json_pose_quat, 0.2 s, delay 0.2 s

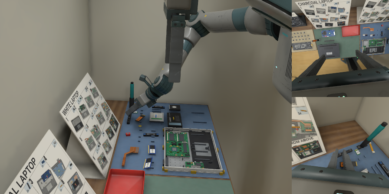R 614 -523 53, 58 -39 -72, -55 -83 0, 18. L 486 192 513, 0 0 -100, 0 -100 0, 128. Base. Camera 550 908 736, -1 -92 -39, -100 -1 3
{"right": {"position": [0.614, -0.523, 0.053], "rotation": [0.109, 0.887, -0.266, 0.361], "gripper": 0.018}, "left": {"position": [0.486, 0.192, 0.513], "rotation": [0.000, 1.000, 0.001, -0.001], "gripper": 0.128}, "base": [0.000, 0.000, 0.000]}

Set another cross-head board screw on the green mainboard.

{"right": {"position": [0.619, -0.530, 0.043], "rotation": [0.110, 0.887, -0.262, 0.365]}, "left": {"position": [0.486, 0.193, 0.513]}}
